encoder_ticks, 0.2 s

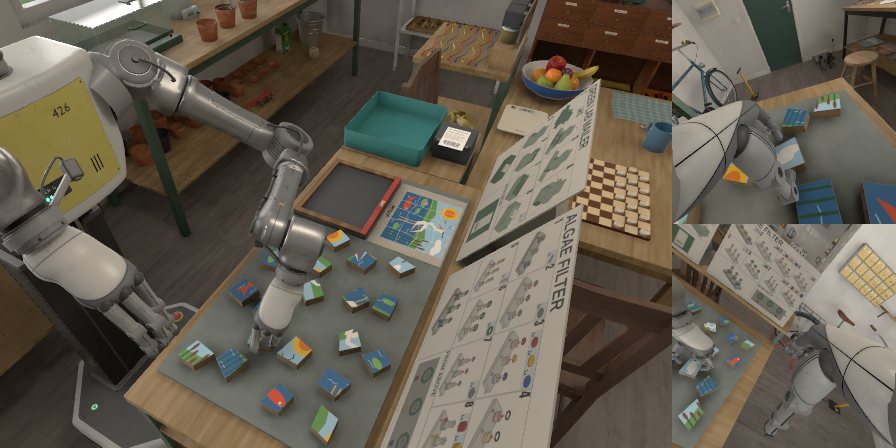R joints 73 66 -38 129 -107 101 -108, 486 -178 342, 0 0 -100, 100 0 0, 104, tips 9 -10 133, 25 112 135, 7 113 135, -11 113 131. L joints 43 36 -52 108 77 -66 -6, 525 13 39, -26 -7 -96, -25 97 0, 32, tips 14 -17 123, 16 -84 125, 7 -47 81, -11 -44 72. Torso joints 773. Base. Camera 874 -339 835, -32 63 -70, 89 46 1
2876,2799,1615,3521,825,3201,819,104,9,-10,133,25,112,135,7,113,135,-11,113,131,2543,2456,1452,3282,2919,1303,1984,32,14,-17,123,16,-84,125,7,-47,81,-11,-44,72,773,0,0,2048

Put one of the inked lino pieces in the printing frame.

2876,2799,1615,3521,825,3201,819,104,9,-10,133,25,112,135,7,113,135,-11,113,131,2534,2450,1445,3273,2909,1311,1976,32,14,-18,124,16,-84,125,7,-47,81,-11,-44,72,773,0,0,2048
